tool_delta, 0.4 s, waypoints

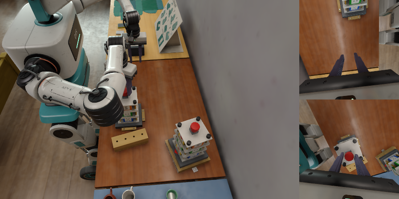R -126 701 593, 0 100 0, 91 0 -42, 44. L -88 752 867, 0 100 0, -100 0 -8, 41. Base. Camera 931, -1 79 61, 100 1 0

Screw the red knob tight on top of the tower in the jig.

R500500500500500492487 L500500500 B500500500
